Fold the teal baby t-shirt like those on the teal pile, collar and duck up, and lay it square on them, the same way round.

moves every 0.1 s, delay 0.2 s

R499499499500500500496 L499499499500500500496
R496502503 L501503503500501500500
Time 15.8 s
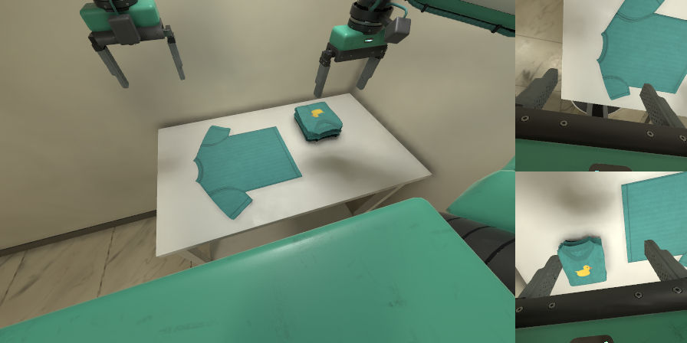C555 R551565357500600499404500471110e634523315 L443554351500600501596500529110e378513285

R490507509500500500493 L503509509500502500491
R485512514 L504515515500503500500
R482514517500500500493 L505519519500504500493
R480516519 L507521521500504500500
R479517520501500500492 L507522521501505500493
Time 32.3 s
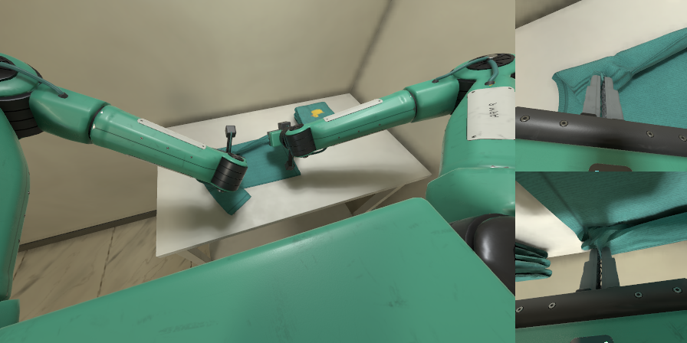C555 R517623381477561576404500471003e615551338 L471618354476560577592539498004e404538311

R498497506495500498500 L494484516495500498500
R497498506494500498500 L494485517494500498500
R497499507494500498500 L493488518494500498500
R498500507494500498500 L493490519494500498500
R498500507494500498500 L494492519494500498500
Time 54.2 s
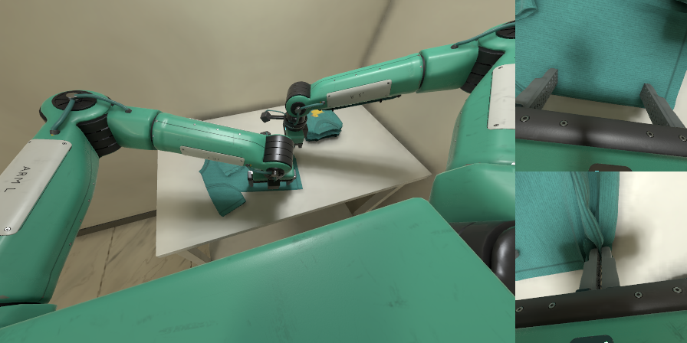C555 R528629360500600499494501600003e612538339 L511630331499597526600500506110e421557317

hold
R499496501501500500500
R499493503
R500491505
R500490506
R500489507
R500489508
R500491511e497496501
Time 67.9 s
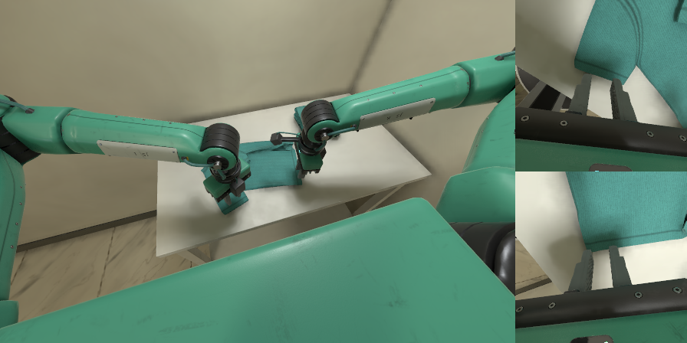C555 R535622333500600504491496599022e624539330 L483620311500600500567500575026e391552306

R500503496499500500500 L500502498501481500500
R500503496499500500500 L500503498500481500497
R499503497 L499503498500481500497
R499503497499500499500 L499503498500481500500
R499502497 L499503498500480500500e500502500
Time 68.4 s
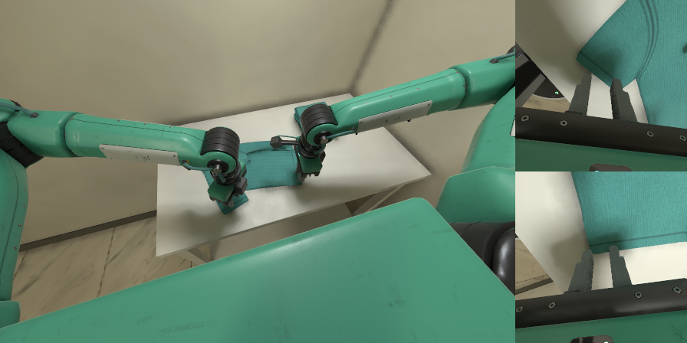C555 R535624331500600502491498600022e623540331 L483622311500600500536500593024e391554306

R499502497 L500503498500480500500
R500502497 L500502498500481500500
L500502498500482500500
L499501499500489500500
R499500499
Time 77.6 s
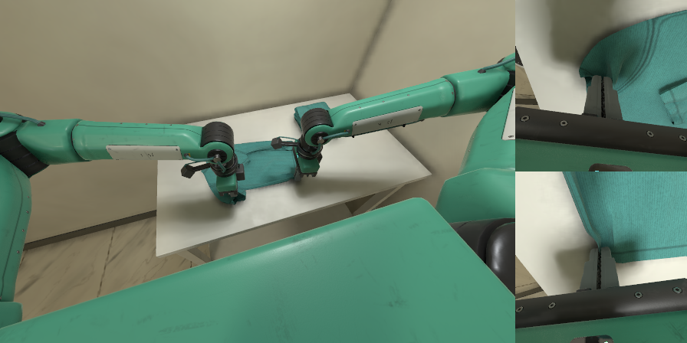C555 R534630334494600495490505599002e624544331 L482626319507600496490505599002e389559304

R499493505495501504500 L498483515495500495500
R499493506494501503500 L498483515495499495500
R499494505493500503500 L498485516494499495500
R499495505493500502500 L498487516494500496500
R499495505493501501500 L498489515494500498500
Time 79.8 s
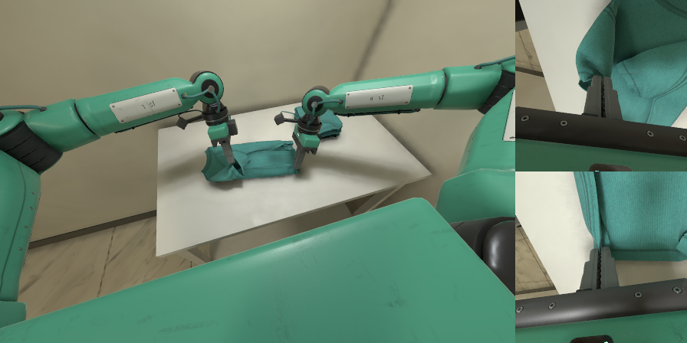C555 R533626342487592464491535593002e624546331 L480612340520592467492536593002e392560306

R499500503493500498500 L498505511494501501500
R499501503493499497500 L498506512493501502500
R499501503493498497500 L499507513492501502500
R500501503493498496500 L498509513492502502500
R500501503493498496500 L498510512493502503500
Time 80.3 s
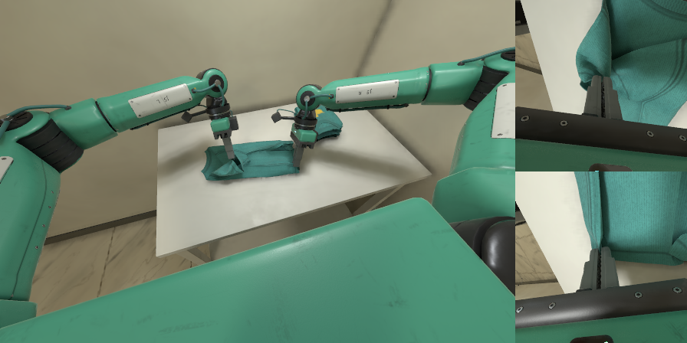C555 R533626344491588454492546588002e620546334 L480614346518588456492546588002e398562309

R499501502494498496500 L498509510494502503500
R499501501494498496500 L499508509494502503500
R499501501495499497500 L499508508495502502500
R499501501496499498500 L499506507496502502500
L499503503
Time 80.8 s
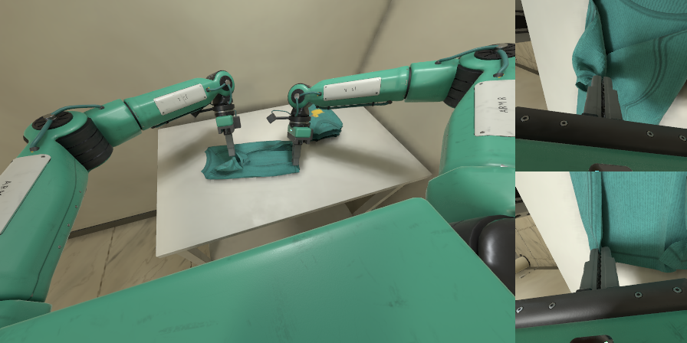C555 R533627345499582443492557582002e613547339 L479620352512582444492557582002e409565313

hold
R500499499500500499500
L499499499
hold
hold
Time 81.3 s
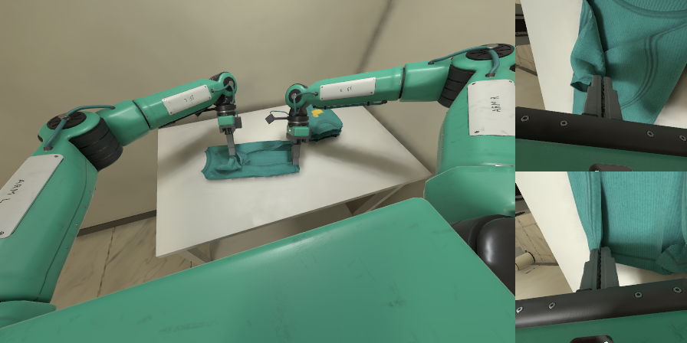C555 R533628346501581441493559580002e611548341 L479621354510581442493559580002e414566314

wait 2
R499499500499499500500 L499500501499500500500
R499499501498499499500 L499502504498500500500
R499500502497499499500 L499504507497500501500
R500500502496498498500 L499505508497501502500
R500500502496498498500 L499505508497502502500e523499504
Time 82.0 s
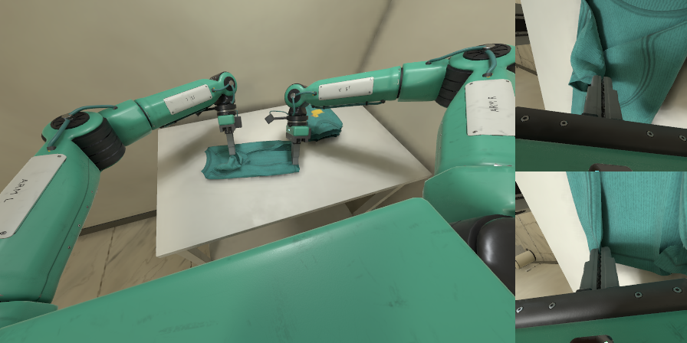C555 R533628347502580440492560579002e610548341 L479622355510580441493560580002e415567315

R499500502496499498500 L499504507497502501500e523497504
R499501503497499498500 L498503507498501501500e522498504
R499501502497499499500 L499504506e520500504
R499500501 L499503505499500500500e517502502
R499500501498500499500 L499502503499500500500
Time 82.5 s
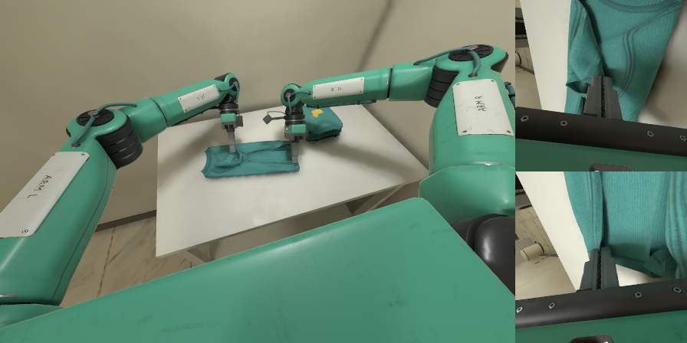C555 R533629348506575434493566575002e605549344 L478625359507576436493565576002e425567317

L499500501
L499500499
hold
hold
hold
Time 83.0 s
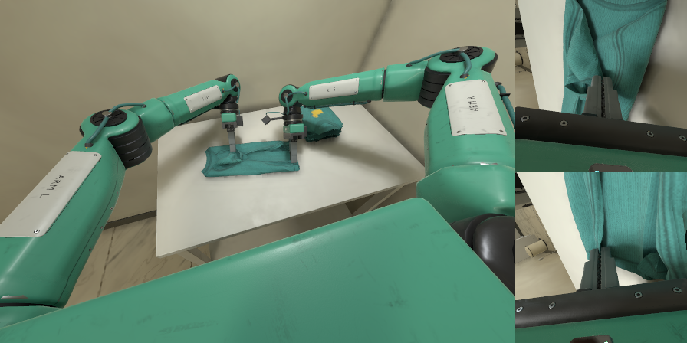C555 R532630349507573432493568573002e603550345 L478626361507576435493566575002e429567317

R500499499
R500499499500500500510 L499499498500500500510
R500498498500500500507 L499498498499500500508
R500497497500500500509 L499497498499501500510
R500496497 L500497497
R500496498500500500511 L500496496500500500505
R499496498 L499496496
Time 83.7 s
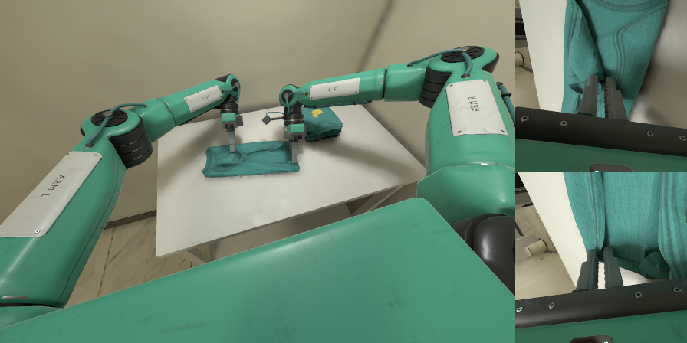C555 R533629349507573432493568573009e604550344 L478626361507575434493566575015e430567317

R499497498 L499496497501500500500
R500496500502501501500 L499496500502500500500
R500495502504501501500 L500495502504499500500
R499494504505501502500 L500493504505499499500
R497493506506501502500 L499492505507499499500
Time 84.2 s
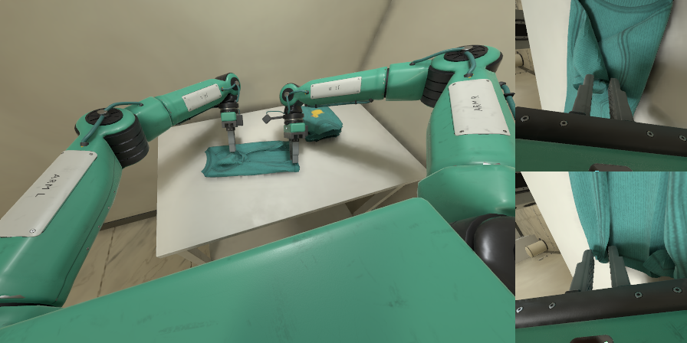C555 R533628349506574433493568573020e605549344 L478624361506576435493565575020e428566317

R498492507507501502500 L498491505508499499500
R499491507509501503500 L498490504509498499500
R500489505511502503500e510489493 L499489502511498498500
R500488504513502503500 L499489501512499498500
R500487502514501503500 L498489499513499499500
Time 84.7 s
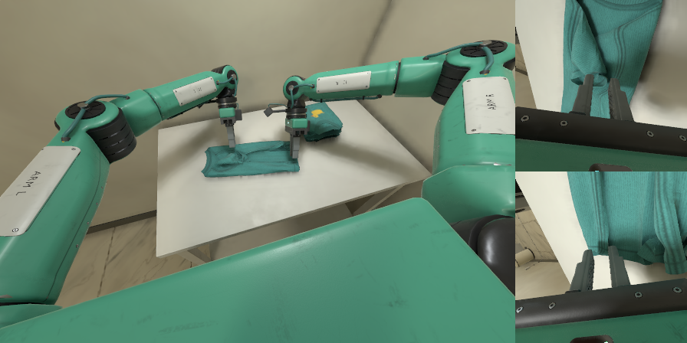C555 R532625352501581442492558581020e609546342 L478621364509583445492555583020e422561316

R501487501515501504500 L498488497514499499500
R502487501515501504500 L498488495514499499500
R502487500514501503500 L498489494513499499500
R501489499512500502500 L498491495511499499500
R501491499510500502500 L499493496509500499500e488488495
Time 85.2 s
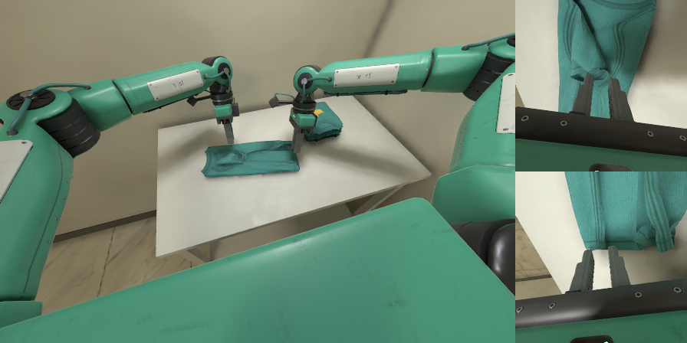C555 R533618354494593465491535593020e618541335 L477615364511594467491534594020e408554313

R501495499506500501500 L499495498505500500500e494493497
Le500500500
R499499499500500500500 L499499499
hold
R499499499500501500500
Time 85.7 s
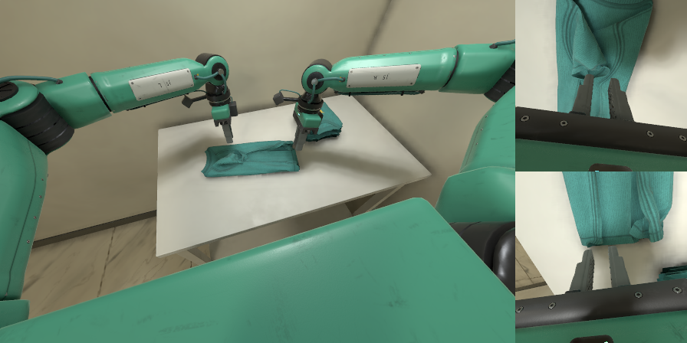C555 R534615354492597479490521597020e622539331 L477612363512597480491521597020e402550311

R499499501500506499500 L500499496501504499500
R499500503499511498500 L501500494502509499500
R499500504498513497500 L501501493503511500500
R499501505498514497503e494496504 L502501492503511500500
R498501505499515497500 L502501491503512500500
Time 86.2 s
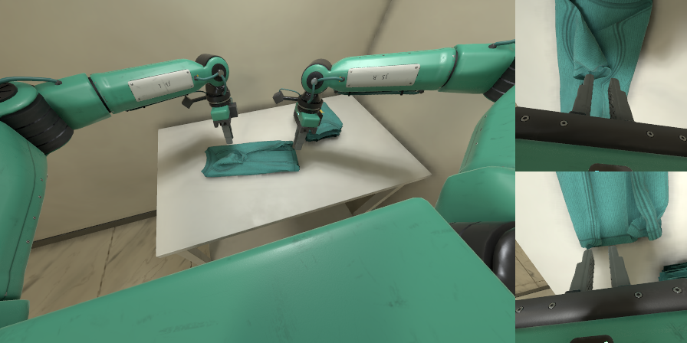C555 R534615355491597479499521598020e622539331 L477612362511597480497520598020e401550311

R498500506499515497500 L502501490502512499500
R499500506499515497500 L502502490503512499500
R499501507498516497500 L502502489503513500500
R498502508498517497500 L502502489503513500500
R498502508499517496503 L503502489503513500500
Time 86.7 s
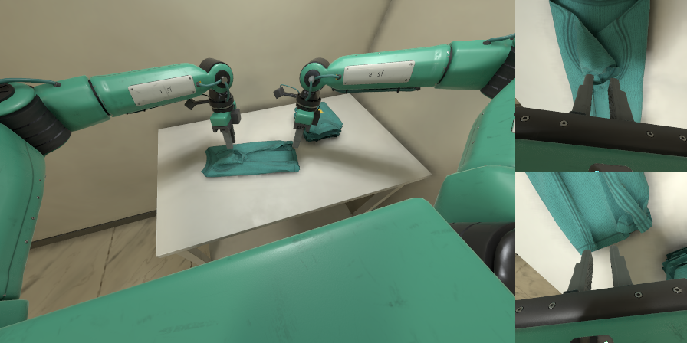C555 R533616359491597478526524594023e620538333 L479613357508598483518515597020e400550310

R498502507499516496500 L503503489503513500500
R498501507498517497500 L502503489503514499500
R498502507498517497500e492497505 L502504489502514499500
R498503508499517496500 L502504489502513500500
R498503507499517496500 L502505490503513500500
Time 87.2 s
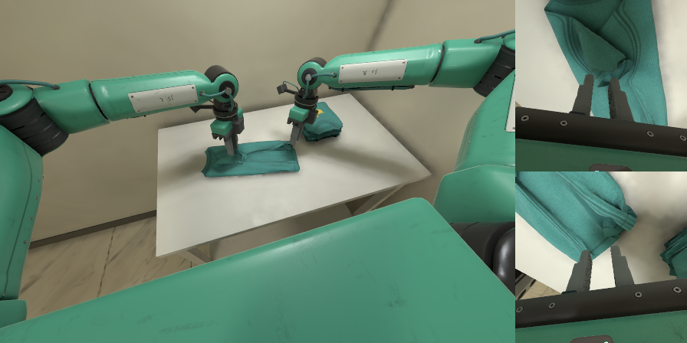C555 R532617363490597477555524580026e618538334 L480615352504599487541510590020e400550310

R498503507498517497500 L502505490503514500503
R499503506498517497500 L502505491503513499500
R499504505499517497503 L502505492503513499500
R498504505499516496500 L501505492503513500500e500500500
R498504505498516496500 L501505492503513500500e500500500
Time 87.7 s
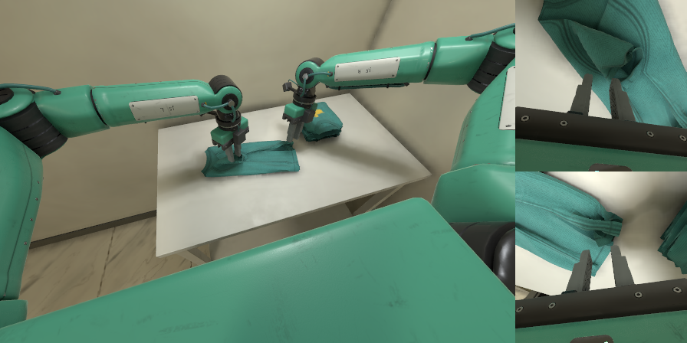C555 R532619368489597477578523558026e615537336 L482618348502600492563506578023e399551310

R498503504498516497500 L501504493503512499500e500501500
R499503504499515497500 L501504494502512499500
R499502504499514497500 L501503494502512500500
R499503503499514497500 L501504494503512500500
R499502502499514497500 L501503496503511500500
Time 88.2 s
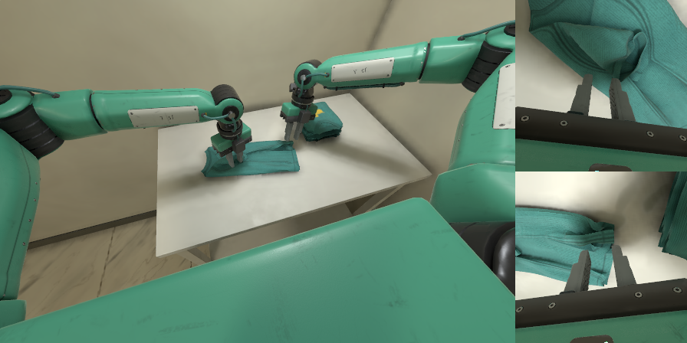C555 R531622371489597478594518529029e613537338 L483621344501600497580502560023e398551309

R499501502499513497500e494497503 L501503496502510500500
R499500501499508498500
R499499500500503500500 L500500498501502499500
R499499499
L499499499500500500500
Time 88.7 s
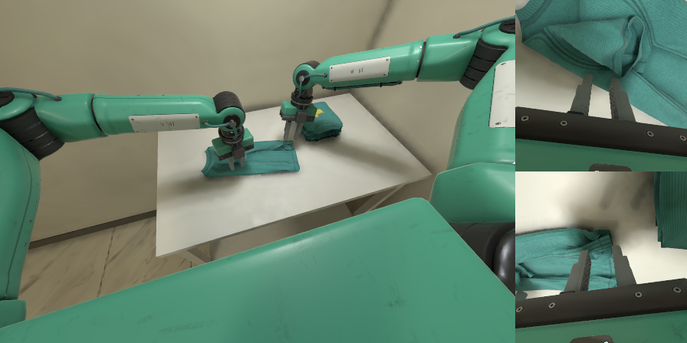C555 R531623372488597478599514509029e612536338 L483623343500600500589500546023e398551309

R499500499
R498502501 L499501499
R497504503500500499500 L499503498
R497505502 L499504498499500501500
R498506501 L499504499
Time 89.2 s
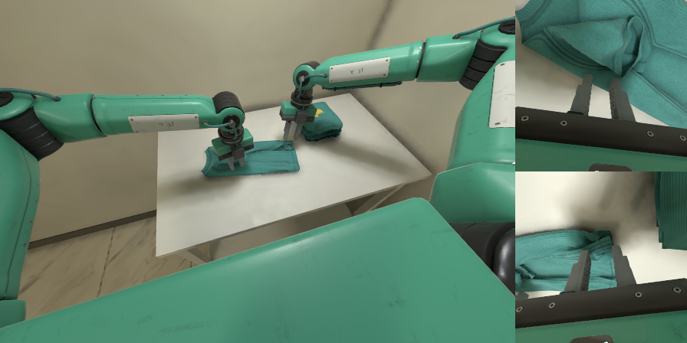C555 R530624373488597478599514509029e611536339 L483623343500600500589500546023e398552309

R499506500 L500504499
R499505499 L500504499
R499505499 L499504498
R500505499 L499503499
R500503499
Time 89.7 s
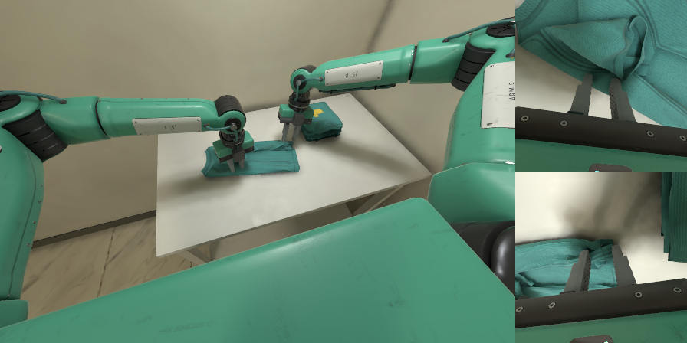C555 R529627374489597478599514509029e609537340 L483626343499600499589501546023e398553309

hold
hold
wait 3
R499500499
R499501498
R499502498
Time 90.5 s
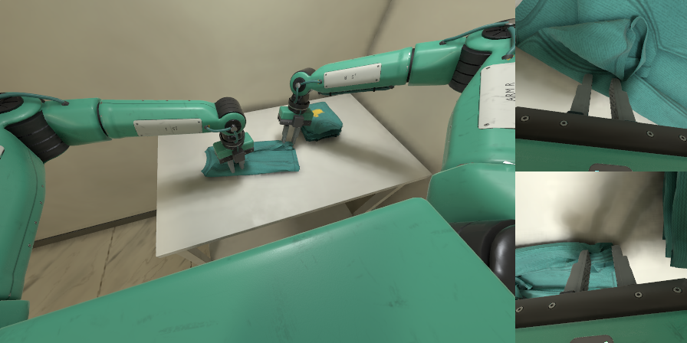C555 R530629374489597478599514509029e609538340 L483627343500600499589501546023e399554309

R499502498
R499502499
R500501499
R500500498
hold
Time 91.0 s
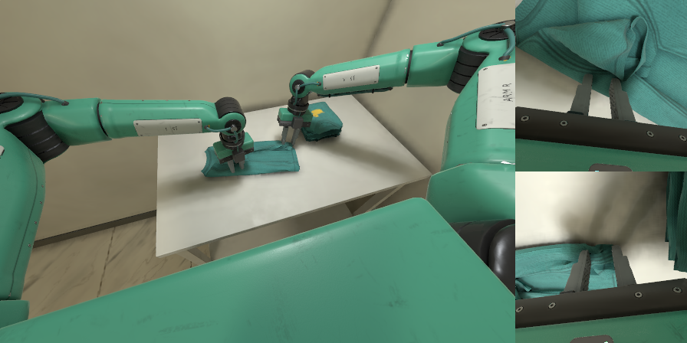C555 R529631373489597478599514509029e609539341 L483627343499600499589501546023e399554310

hold
hold
R499500499 L498500501501500500500
L497500504501500499500
R499501499 L496499507
L496499508
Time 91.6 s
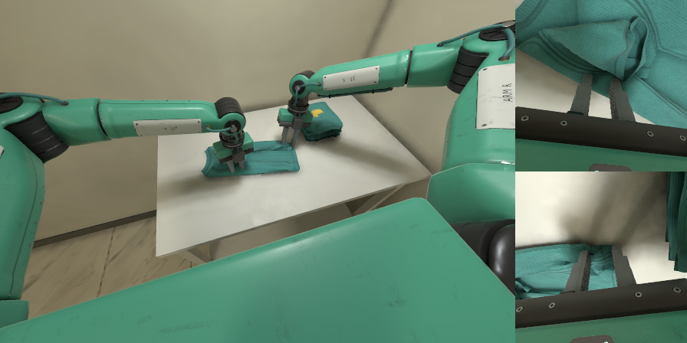C555 R529631373489597478599514509029e609539341 L483627344500600500589500546023e398554309

R500501499 L496499508
R500501498 L496500509
L495500510
L495499511
R499502499 L494499512
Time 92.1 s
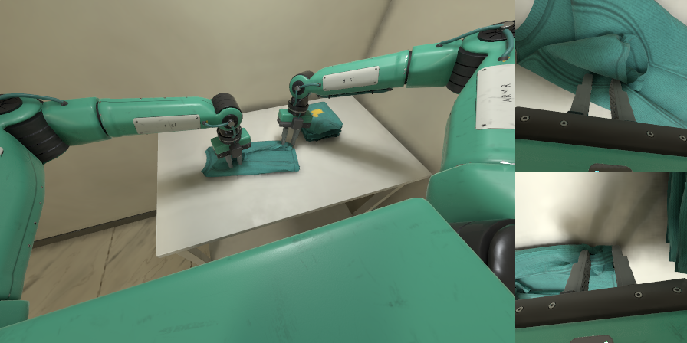C555 R529631373489597478599514509029e609539341 L481627348500600500589500546023e398554309

L494499513
L493500514
L493500514
L493499514
L493499514501500500500
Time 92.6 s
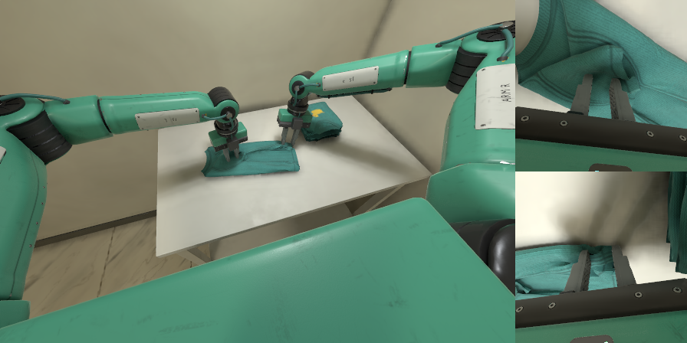C555 R529631373489597478599514509029e609539341 L478627356500600500589500546023e398555310

L492499515
L492499514
L492499514
L493500513
L493499513
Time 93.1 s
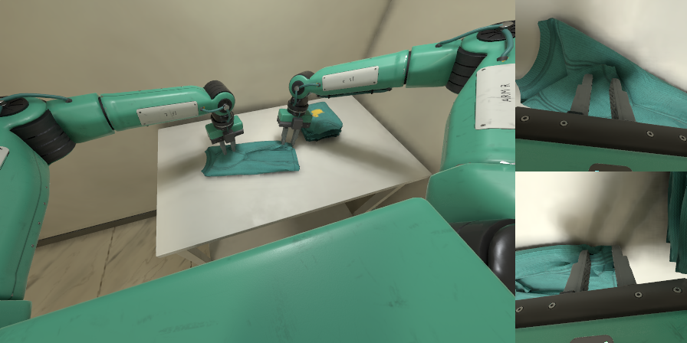C555 R529631373489597478599514509029e609539341 L474627363500600500589500546023e399555310

L494499512
L494499511
L495499509
L495499508
L496498507
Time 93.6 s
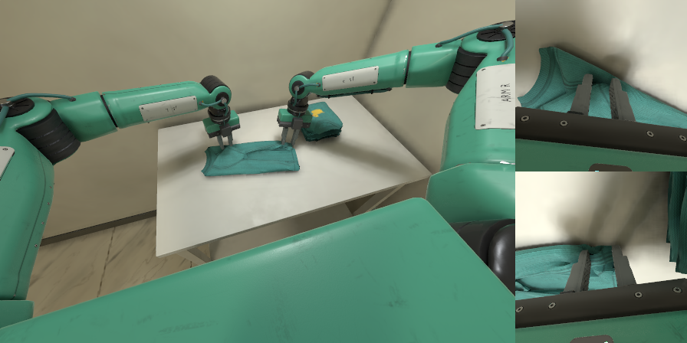C555 R529631373489597478599514509029e609539341 L471627370500600500589500546023e400556310

L497495507
L499491505500501500500
L501487504500502500500
L503485503500503500500
L507484499500504500500
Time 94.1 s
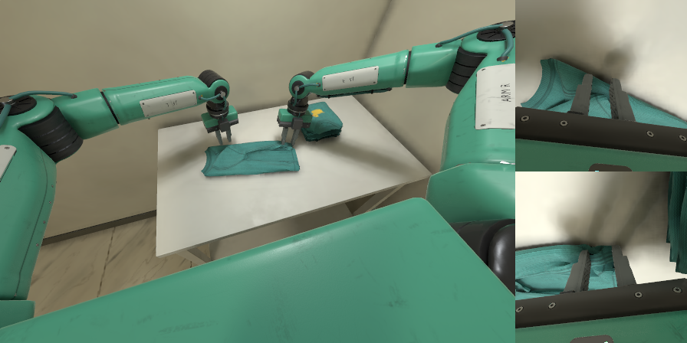C555 R529631373489597478599514509029e609539341 L470624374500600500589500545023e402555311

L511484495501505500500
L512484492501505500500
L511487491500504500500
L506493494
L502497497500501500500
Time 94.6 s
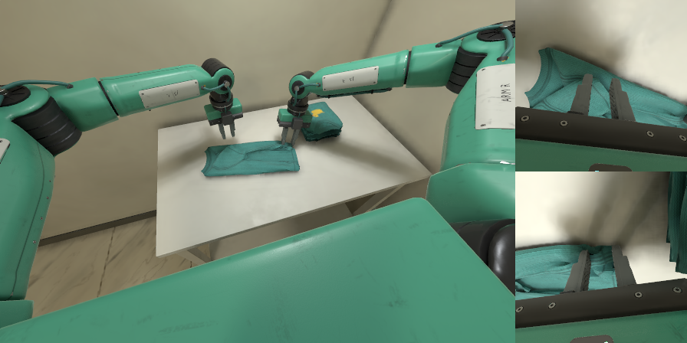C555 R529631373489597478599514509029e609539341 L474616373500600501592500538023e404551312

hold
hold
L505499496501501500500
L511498492501502501500
L515498489502503501500e510494504
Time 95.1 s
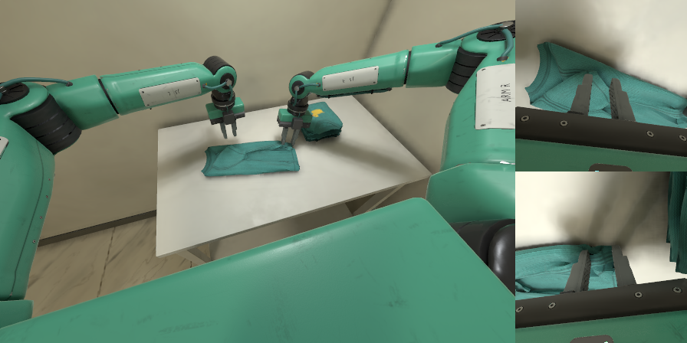C555 R529631373489597478599514509029e609539341 L476615372500600501593500537023e404550312

L517498487502503501500e509494503
L520497485502503501500
L523498483502503502500
R500502498 L526498482502503502500
L530499480502504501500
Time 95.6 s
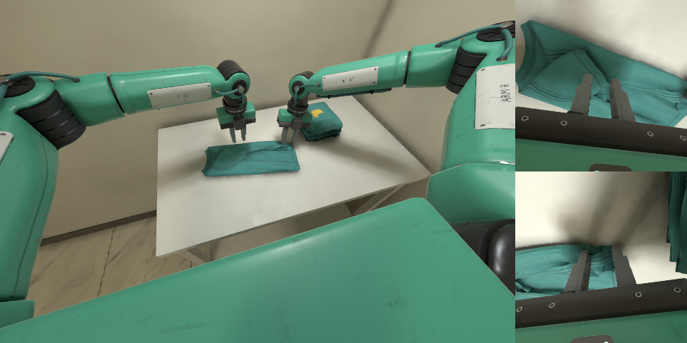C555 R529631373489597478599514509029e609539341 L485615365498600504595501532023e408548313

L534500478502504501500
L538501476502504502500
L542502475502503502500
L544503474502503501500
L543504476502504501500
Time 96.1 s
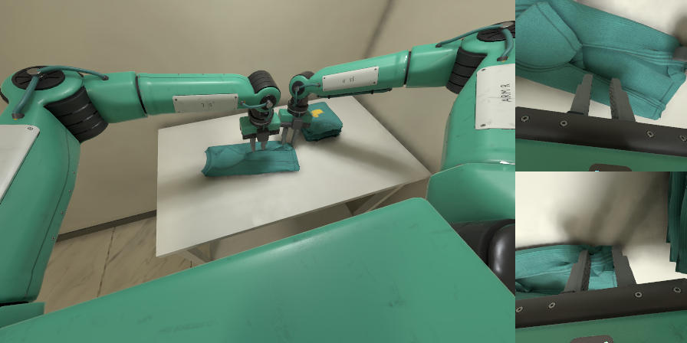C555 R529631373489597478599514509029e609539341 L503615355495600508597503525023e419546316

L541505478502504501500
L536506483503503501500
L530507487503503501500
L522507492502504502500
L516507496502504502500
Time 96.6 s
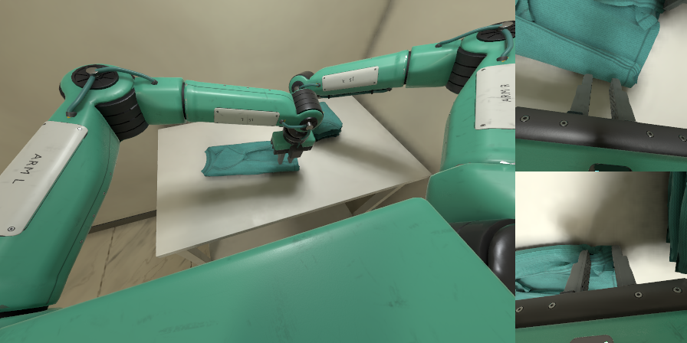C555 R529631373489597478599514509029e608539341 L525618344493599513598505520023e438547318

L511506500502503501500
L507506502502503501500
L504506504502503501500
L503506504502503501500
L502505504502503501500
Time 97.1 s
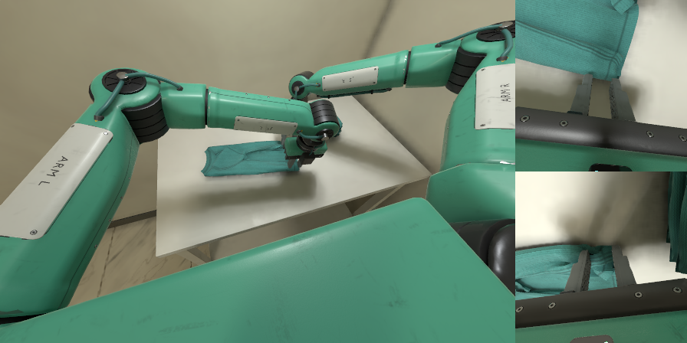C555 R529631373489597478599514509029e608539341 L532623344490598517599507513023e448549318

L501504503502503501500
hold
L499500500
hold
hold
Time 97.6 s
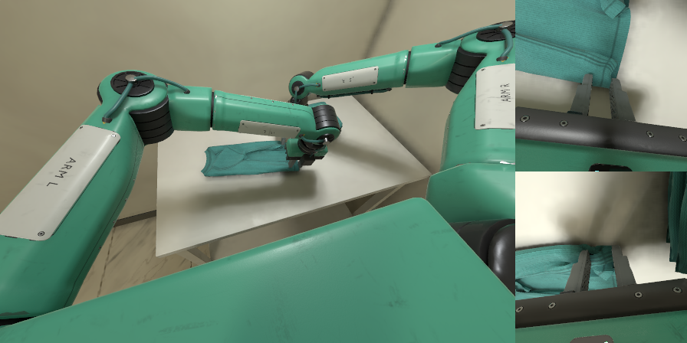C555 R529631373489597478599514509029e608539341 L533625345490598519599509510023e450549318

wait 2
L500502498
L500504498501500499500
L500506498
L499506499
L499506499500500499500
L499505499
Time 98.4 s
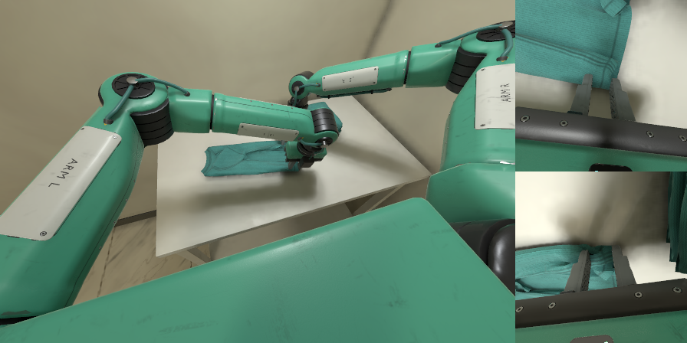C555 R529631373489597478599514509029e608539341 L533627345490597520599508510023e449550318

L499503499
hold
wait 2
L500500499
L500501500
L499502500
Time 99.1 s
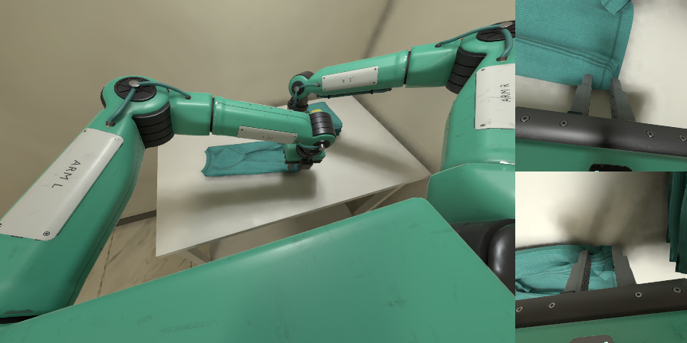C555 R529631373489597478599514509029e608539341 L533629345491598520599507510023e449552318

L499502500
L499502499
hold
hold
R499502498500500500496 L499501500500500500497
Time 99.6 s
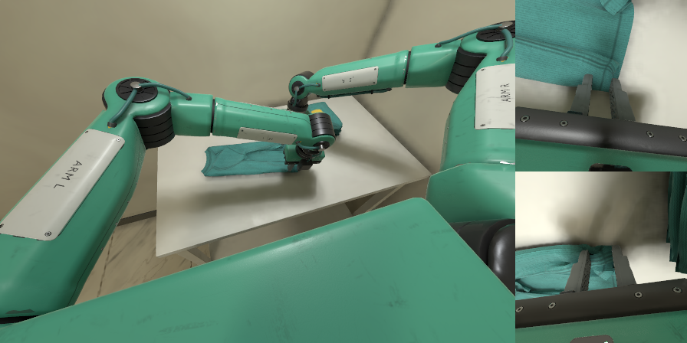C555 R529631373489597478599514509029e608539341 L533630345491598520599507510023e449552318

L498501500
R498501498500500500496 L497501499500500500496
R497501498 L496501499
R496501498500499500496 L496501499500500500496
R497501498 L496502499
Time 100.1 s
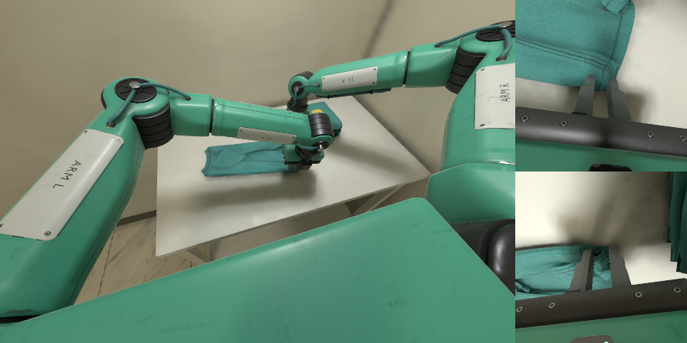C555 R528631373489597478599514509021e608539341 L533630345491598520599507510017e449552318

R497501498500500500494 L497501499500500500496
R497501498 L496501499
R497501498500500500496 L496501499500500500495
R497501498 L496501499
R497501498 L497501499
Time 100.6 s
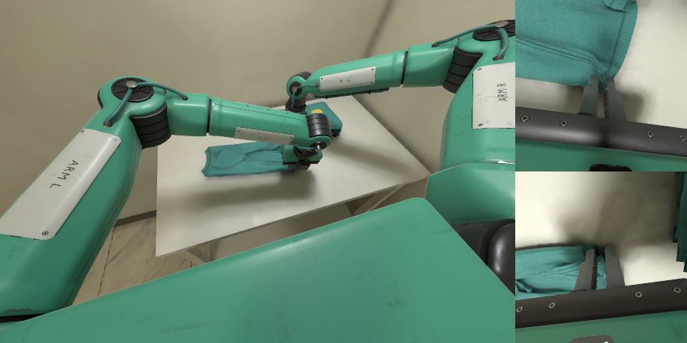C555 R527632373489597478599513510007e607539342 L531630345492598520599506510002e447552318

L497502500
hold
R499502499
L499501499
L499502499
hold
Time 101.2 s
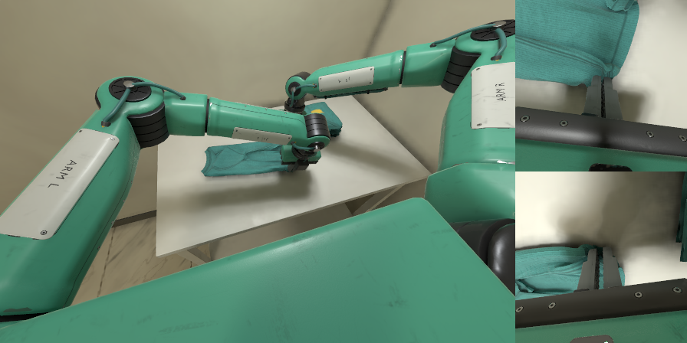C555 R526632373489597478599513510007e606539342 L531630345492598521599506510002e447552319

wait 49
R499501498 L499502499499500501500
hold
R499501499500500501500
L498501499
R500500498
hold
